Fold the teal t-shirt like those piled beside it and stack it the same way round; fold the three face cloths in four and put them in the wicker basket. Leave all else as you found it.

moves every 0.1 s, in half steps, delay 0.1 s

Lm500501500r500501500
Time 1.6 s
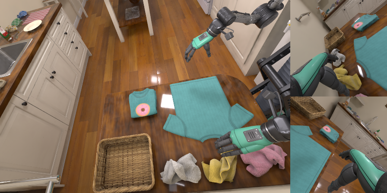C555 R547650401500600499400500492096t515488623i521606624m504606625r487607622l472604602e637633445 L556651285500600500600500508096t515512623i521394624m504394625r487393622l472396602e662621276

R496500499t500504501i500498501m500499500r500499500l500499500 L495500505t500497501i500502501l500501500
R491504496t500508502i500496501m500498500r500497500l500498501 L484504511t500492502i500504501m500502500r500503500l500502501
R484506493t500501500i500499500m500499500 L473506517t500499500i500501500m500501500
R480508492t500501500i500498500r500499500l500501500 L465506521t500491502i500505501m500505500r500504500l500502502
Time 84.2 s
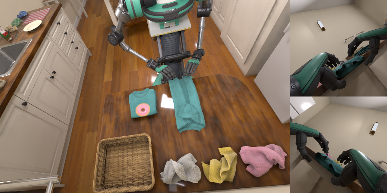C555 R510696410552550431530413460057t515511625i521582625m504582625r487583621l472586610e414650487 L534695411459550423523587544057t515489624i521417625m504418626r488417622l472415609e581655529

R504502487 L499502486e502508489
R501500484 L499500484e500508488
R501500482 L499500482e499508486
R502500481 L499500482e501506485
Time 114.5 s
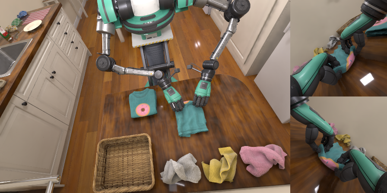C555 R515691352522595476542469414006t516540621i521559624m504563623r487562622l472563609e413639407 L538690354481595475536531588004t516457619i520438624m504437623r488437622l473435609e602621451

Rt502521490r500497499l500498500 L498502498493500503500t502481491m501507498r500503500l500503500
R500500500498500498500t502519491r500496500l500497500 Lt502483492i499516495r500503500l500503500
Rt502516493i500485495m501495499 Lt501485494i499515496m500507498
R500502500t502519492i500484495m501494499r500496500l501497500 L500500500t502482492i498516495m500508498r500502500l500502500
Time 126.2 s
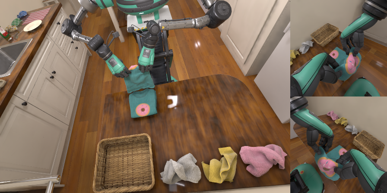C555 R447644389520592533546521414001t518540624i523558627m503556626r487551622l472550610e366602453 L469643392475592529530478593001t516457622i516440626m503442625r487448622l472446609e569608426

R503506465 L503508465502498500500
R502508467502500502500 L503508465502498500500
R502508467 L502508467502500502500
R502508469502500500500 L501508471502500502500
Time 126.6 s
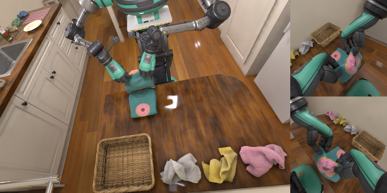C555 R447646381520592535546523414001t518540624i523558627m503556626r487551622l472550610e370606447 L469645384475592531530477593001t516457622i516440626m503442625r487448622l472446609e567607425

R503508471502502500500 L503508473502500500500e494492491
R501508475502502500500 L503508475502500500500e494490489
R502506479502500500500 L502506477
L500504488
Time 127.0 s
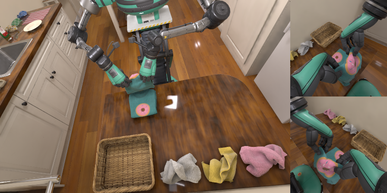C555 R448648375520591537546524414001t518540624i523557627m503556626r487550622l472550610e374609443 L470647378475591533530475592001t516457622i516440626m503442625r487448622l472446609e566606423

R501500496
L500500500
hold
L500500500502500500500
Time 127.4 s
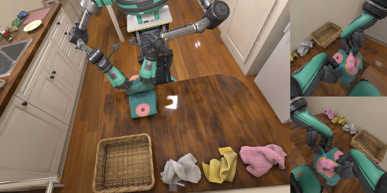C555 R448649373520591537546525415001t518540624i523557627m503556626r487550622l472550610e375610442 L470647377475591533530475592001t516457622i516440626m503442625r487448622l472446609e565606422

hold
hold
hold
hold
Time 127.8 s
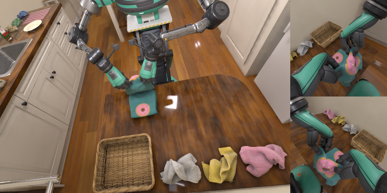C555 R448649373520591537546525415001t518540624i523557627m503556626r487550622l472550610e375610442 L470647377475591534530474592001t516457622i516440626m503442625r487448622l472446609e565606422

R501502494 L503502493
R499506486502500502500 L503504485502500500500
R500508478504500501500 L502508477504500501500
R501510473504500501500 L501512473504500501500
R502514469506500501500 L503514471506500501500
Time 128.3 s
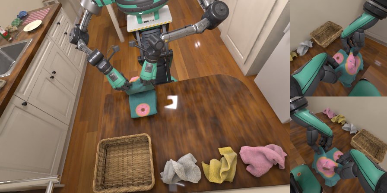C555 R448650371520590538546526415001t518540624i523557627m503556626r487550622l472550610e377610440 L470648374475590535530473591001t516457622i516440626m503442625r487448622l472446609e564606422

R502516469506500501500 L502514469506500501500
R502518467506500501500 L504518467506498501500
R502520467506500501500 L504520467506498501500
R501520465506500501500 L504522467508500500500
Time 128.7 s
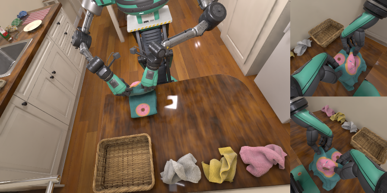C555 R448653364519588543546530416001t518540624i523557627m503556626r487550622l472550610e382612434 L470652368474588539530469590001t516457622i516440626m503442625r487448622l472446609e561606420

R501522465508500500500r501498499 L502522467508500500500
R502524467509500502500 L502524467508500500500
R502524469509500502500 L502526469508500500500
R503524471508502500500 L503526471508500500500
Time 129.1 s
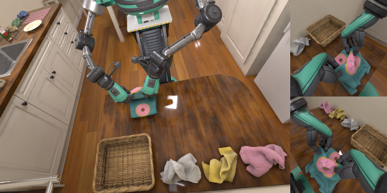C555 R449658357518586548546536419001t518540624i523557627m503556626r487550622l472550610e388612427 L471657361474586545530464588001t516457622i516440626m503442625r487448622l472446609e555605418

R501524473508502500500 L501524473508500500500
R501524475508500500500 L501524475508498500500
R502522479506500501500 L502522479508498500500
R501518484506500501500 L501518484506500501500
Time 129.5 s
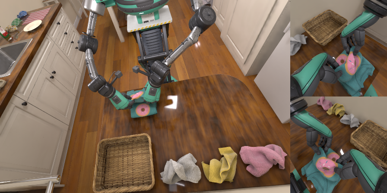C555 R449663352518582554545541421001t518540624i523557627m503556626r487550622l472550610e395612421 L471662355473582550531458585001t516457622i516440626m503442625r487448622l472446609e548605415

R500514488504500501500 L499514486504500499500
R501508494 L500508492502500500500
hold
hold
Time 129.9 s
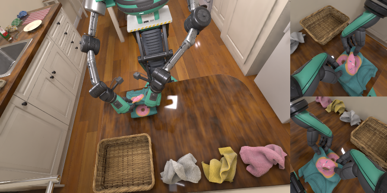C555 R449667349518581557545544422001t518540624i523557627m503556626r487550622l472550610e399611418 L471665352473580553531455584001t516457622i516440626m503442625r487448622l472446609e543604414

L500500502
hold
hold
R500502500 L500502500
